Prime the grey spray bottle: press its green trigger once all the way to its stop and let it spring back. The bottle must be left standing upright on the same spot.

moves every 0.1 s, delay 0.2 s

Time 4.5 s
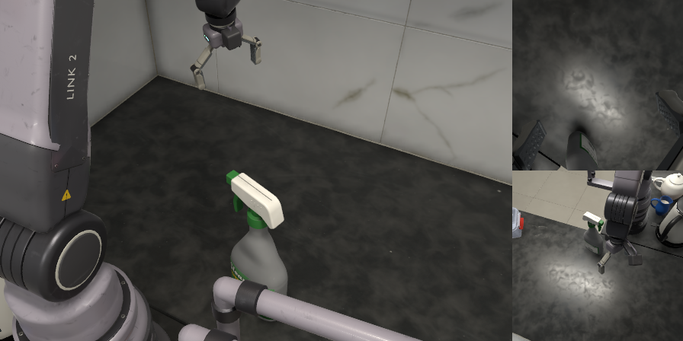C542 R488602429506597522586484548092

hold
R501500498500497502500
R502501494500493504500
R504502491500489507500
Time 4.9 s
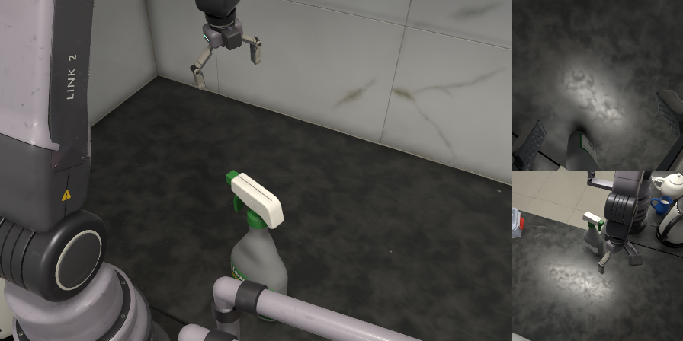C542 R488602429505597522586484549092

R505502488500486509500
R506502487500484510500
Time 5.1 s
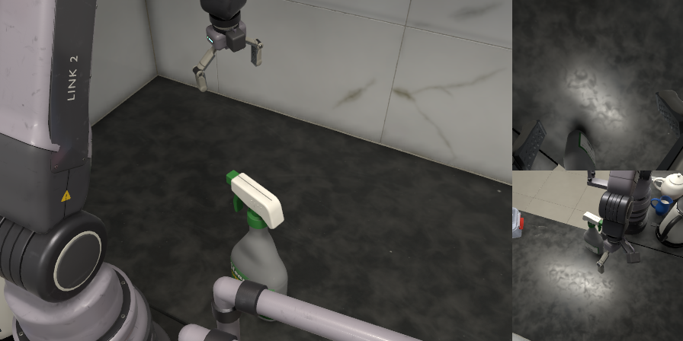C542 R489602428500598522583487554092

R506502486500484510500
R506502486500484511500
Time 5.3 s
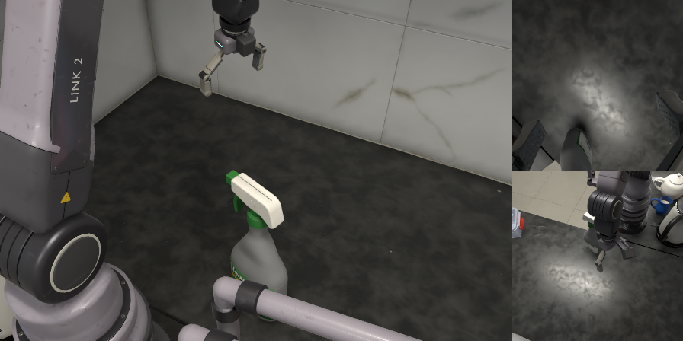C542 R490603425491597522577493563092

R506502486499483511500
R506502486499483510500
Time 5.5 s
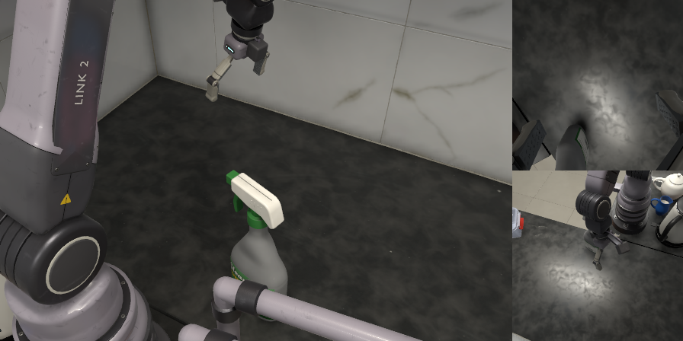C542 R492603422481596520569499572092

R506503486500484510500
R506502486500484511500
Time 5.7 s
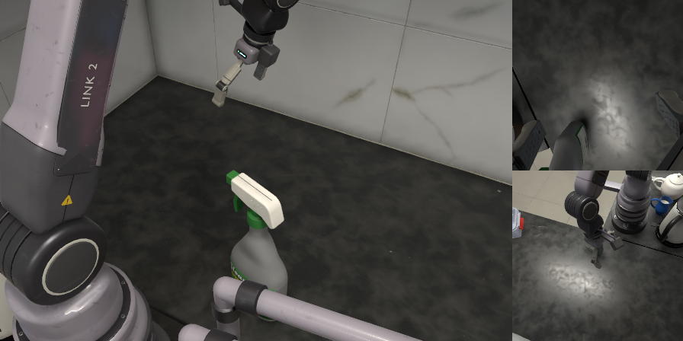C542 R493604419471594516559505581092

R507502486500483510500
R507503485499483510500
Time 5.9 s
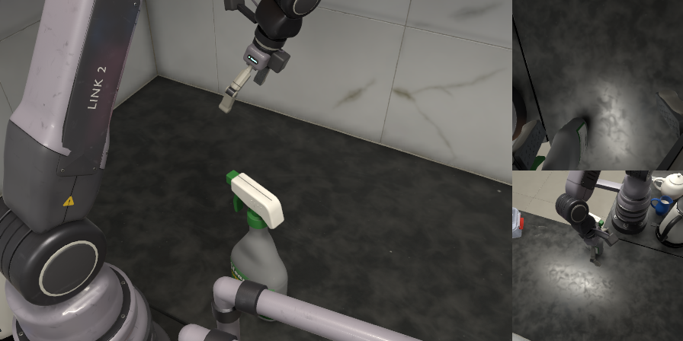C542 R494604416462592512548509587092

R506503485499484510500
R506502486500484510500
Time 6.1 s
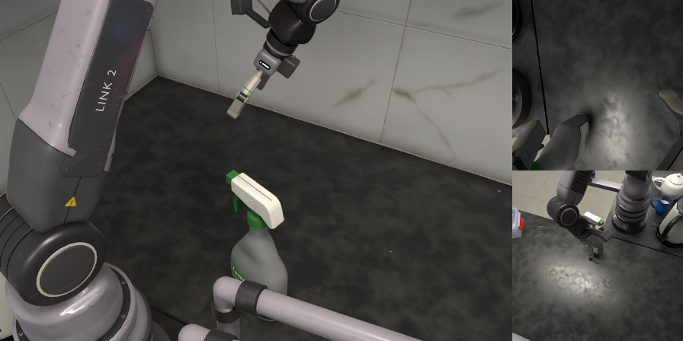C542 R496605412454589507536512593092

R506502486500483511500
R506502486499484511500
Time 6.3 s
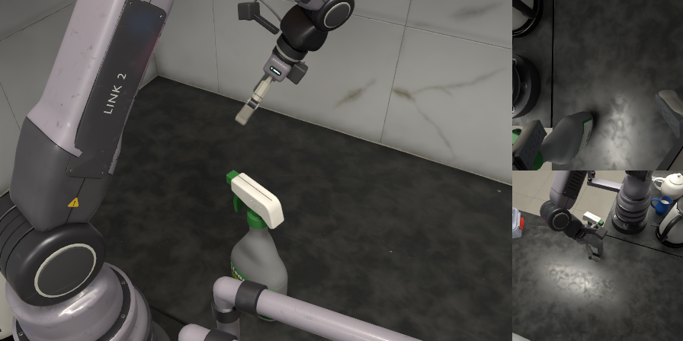C542 R497605409447585500523514596092

R507502486499484510500
R507502486500483510500
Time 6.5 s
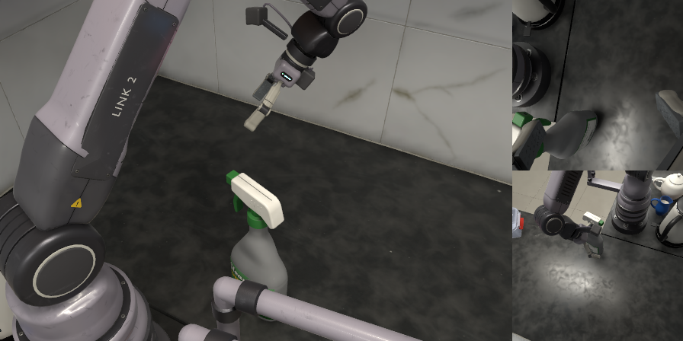C542 R498606406441580493510516598092

R506502485500483510500
R506502485499484510500
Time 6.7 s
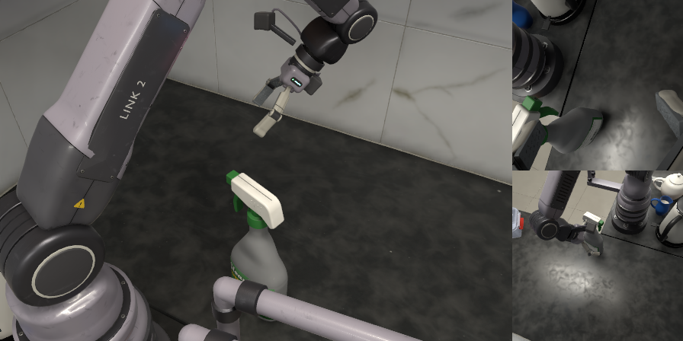C542 R500606403436576485496517599092

R507502486499484510500
R507503486500484510500
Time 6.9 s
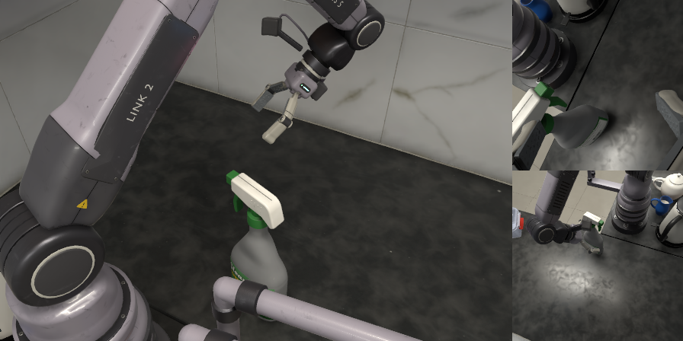C542 R501606400433571477482516597092

R507503486500483511500
R507502486499483510500
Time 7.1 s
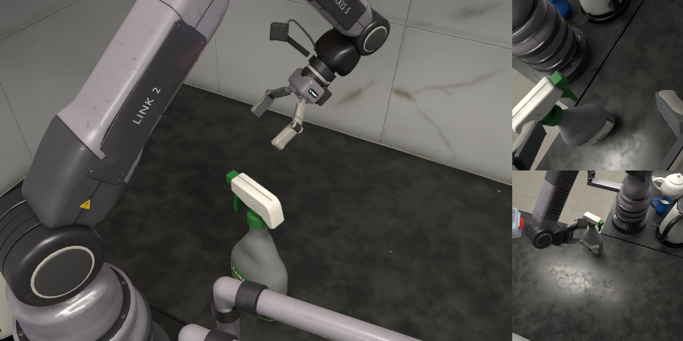C542 R503607397431565468470514594092

R506502486499484510500
R506502486500484510500
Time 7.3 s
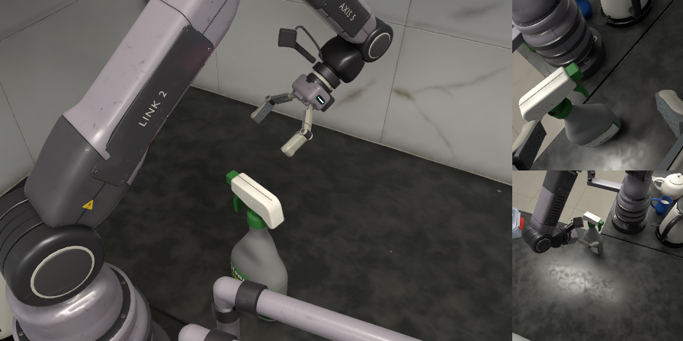C542 R504608393431560459457511589092

R507502485500483511500
R506502487499485509500
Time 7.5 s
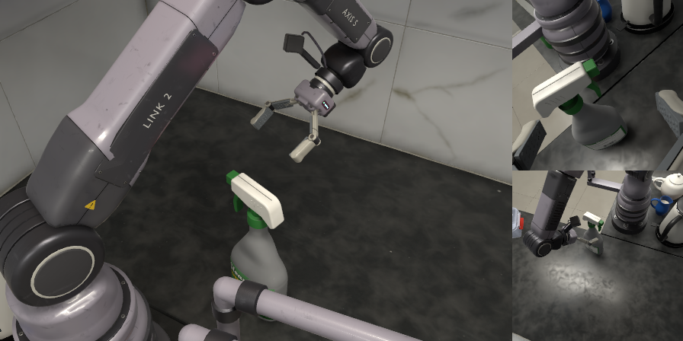C542 R505608390432554451446508584092

R505501490499489507500
R503501494500493504500
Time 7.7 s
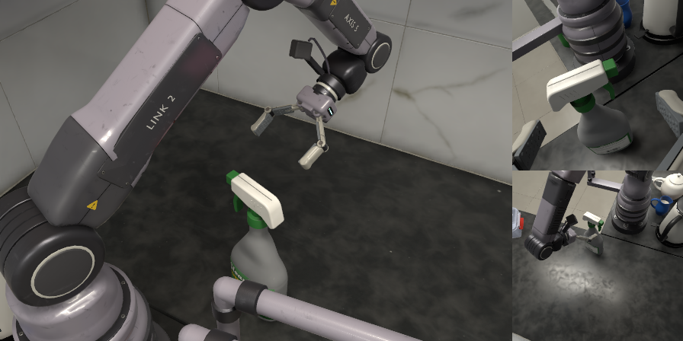C542 R507609387435549442435503576092

R501501498500497502500
hold
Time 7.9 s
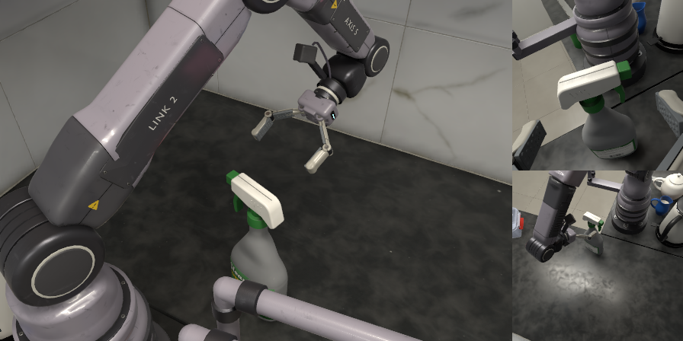C542 R508609385437546437430500571092

hold
R500501500500500500488
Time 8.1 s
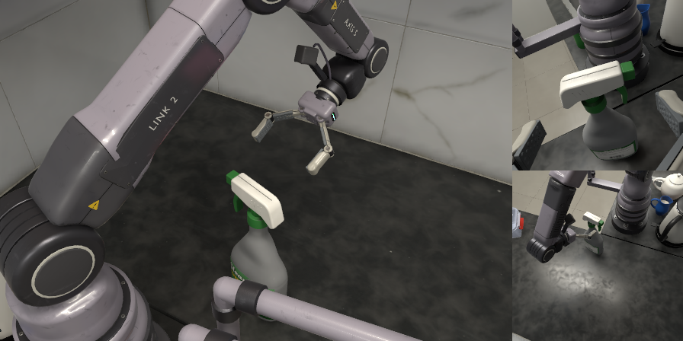C542 R508609385437545436429500570092

R499511500499500501500
R499523498497500502500
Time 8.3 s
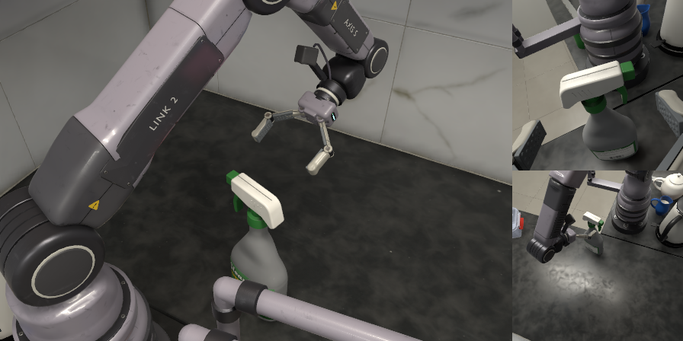C542 R508609385437545436429500570092

R496529495496500503500
R492530491496500504500
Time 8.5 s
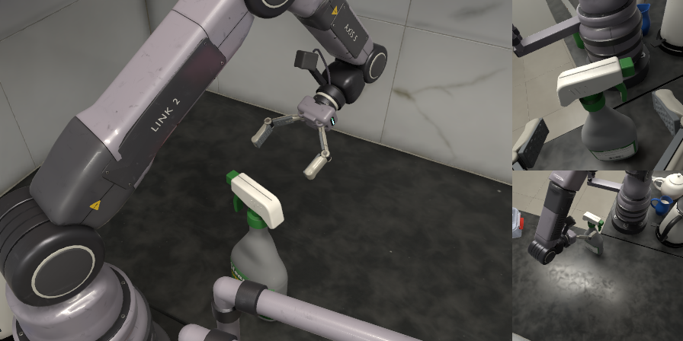C542 R508611385437544436429500570088

R486526486496500504500
R483521482496500504500
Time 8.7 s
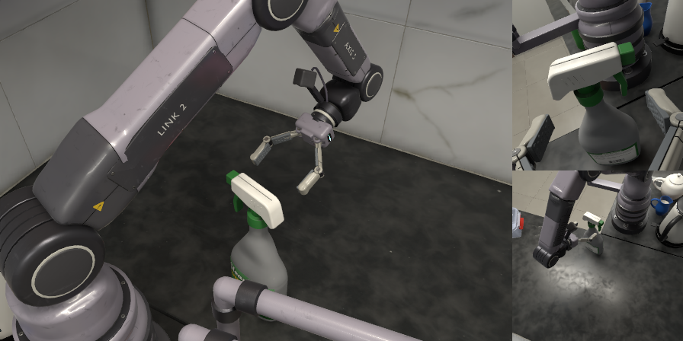C542 R507619383436540434428500570080

R483515482496500503500
R485510485
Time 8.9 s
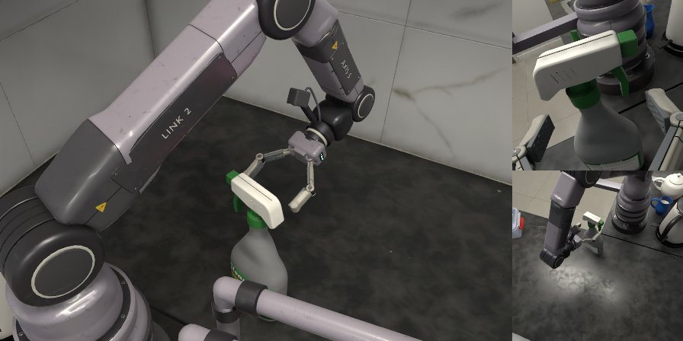C542 R503624380435536433428500570080

R488506488499501501500
R492503492
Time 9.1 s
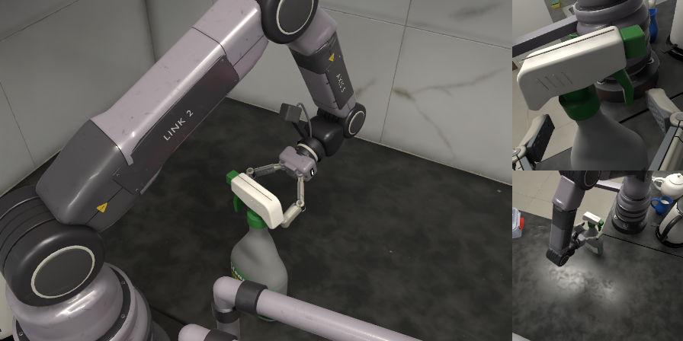C542 R500627376434532432428501570080

R496501496
hold
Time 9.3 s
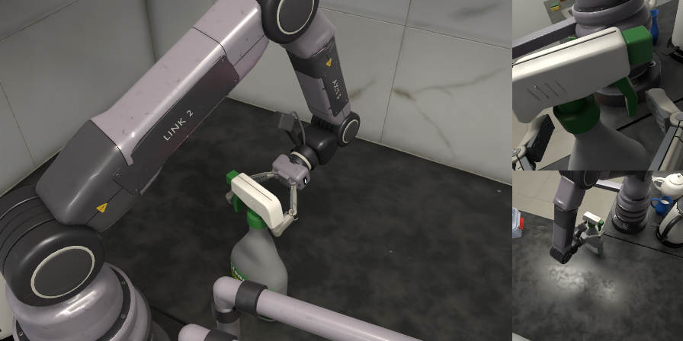C542 R497628374433532433429500570080

R500500500
hold
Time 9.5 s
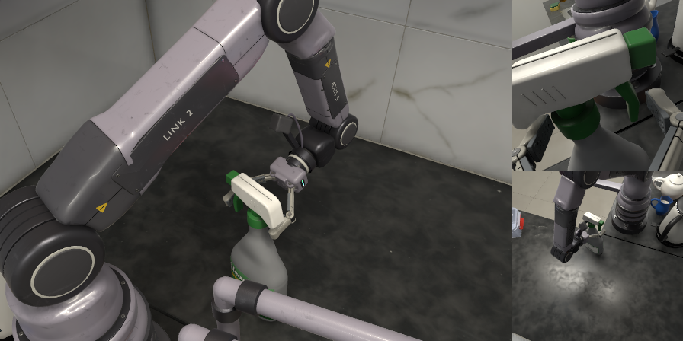C542 R497629373433532433429500570080

R500500500499500500492
R500499500
R500498500500500500485
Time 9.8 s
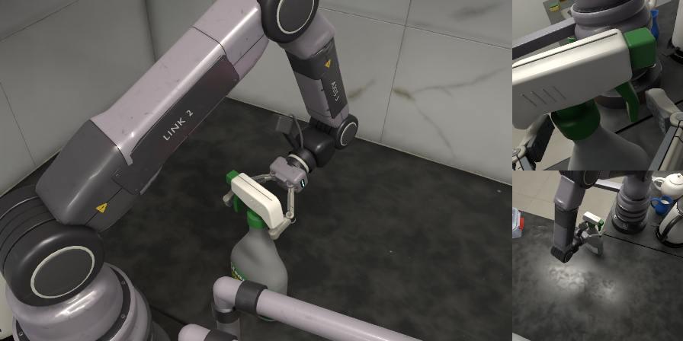C542 R497629373433532433429500570080

R501498500
R502499499500500500487
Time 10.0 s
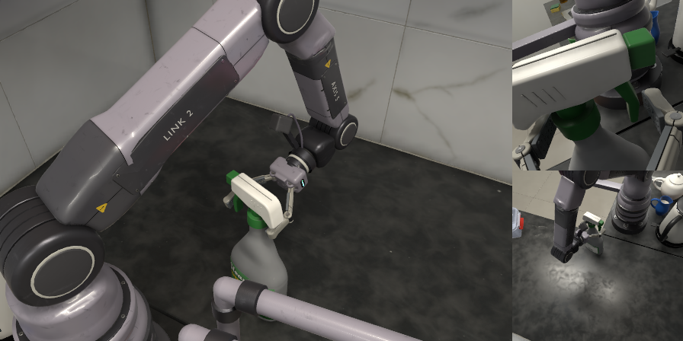C542 R497628373433531432429501570072

R502499499
R503500499
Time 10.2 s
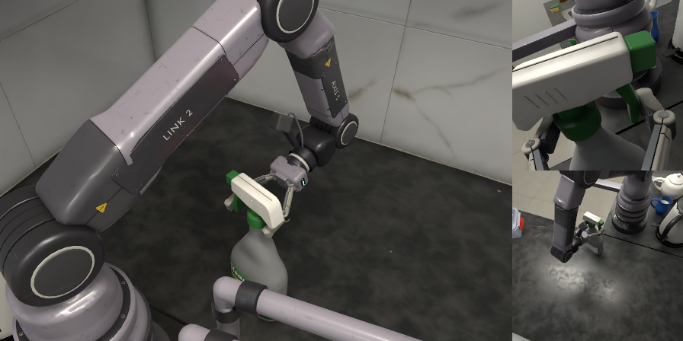C542 R497628373433531433429501571064

R502500499
hold
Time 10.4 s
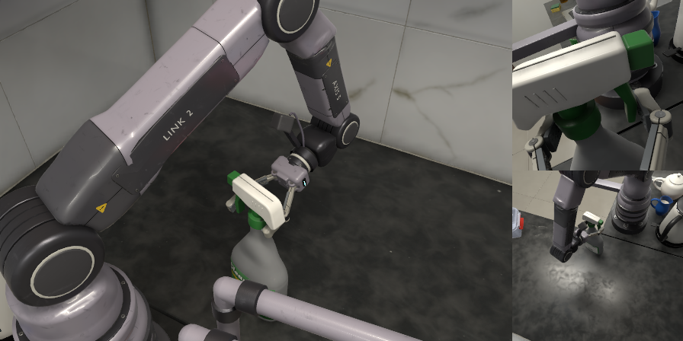C542 R497628373433531432429501570059

R500500500501500501490
R501500500501500501490
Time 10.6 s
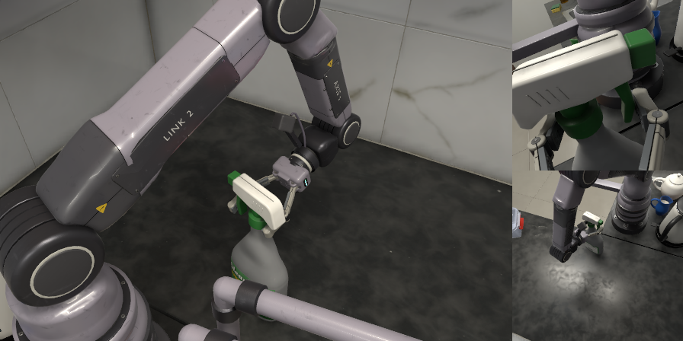C542 R498628373433531432429501570058

R501500500501500501490
R500500500501500500490
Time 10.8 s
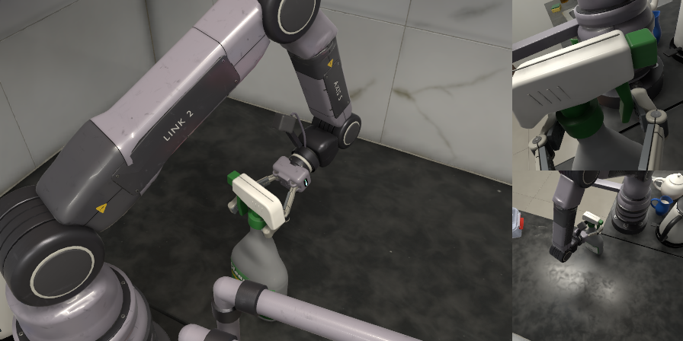C542 R498628373433531432429501570055

R500500500501500500490
R500500500501500501490
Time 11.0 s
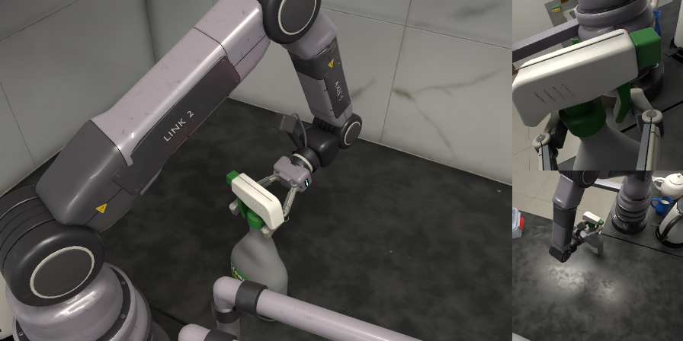C542 R498628373433531432429501570052

hold
hold
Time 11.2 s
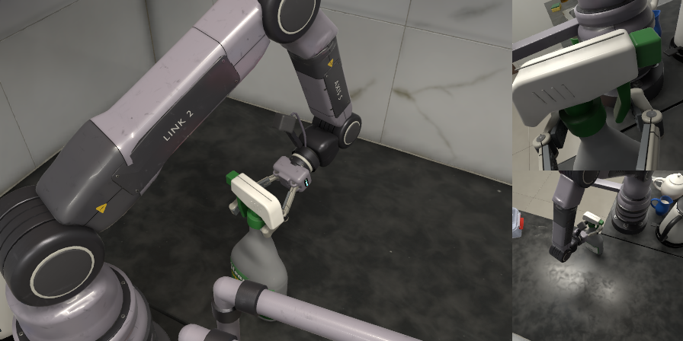C542 R498628373433532432429501570052

R498500500500500501510
R497501501500500501512
R497501501
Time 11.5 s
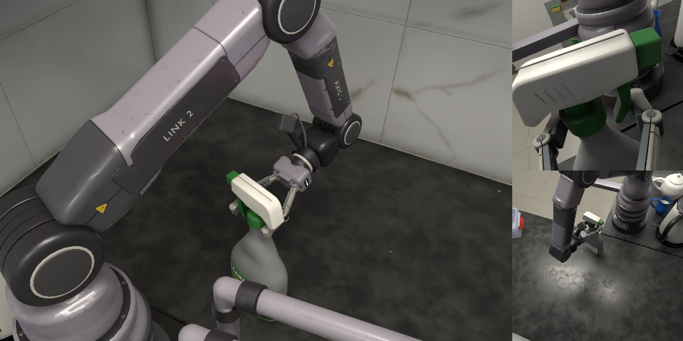C542 R498628373433532432429501570052

R498502501501500500517
R499502500
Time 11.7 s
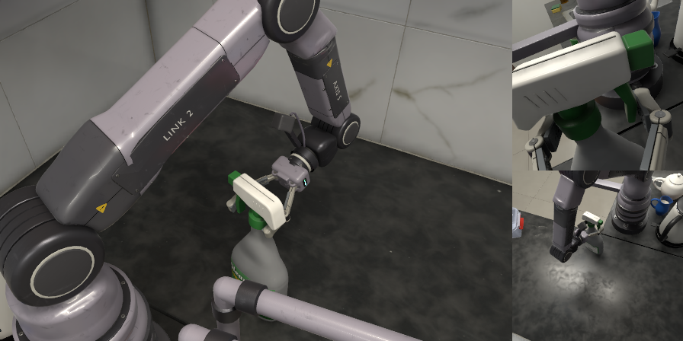C542 R497628373433531432429501570061

R500502501
R505499506
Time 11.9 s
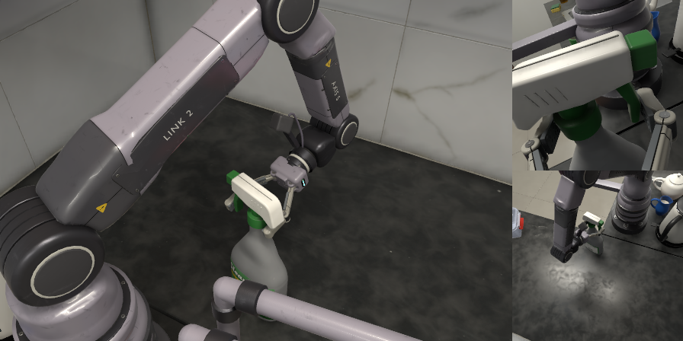C542 R497628373433531432429501570067

R512494512501500499512
R519487519502500498500
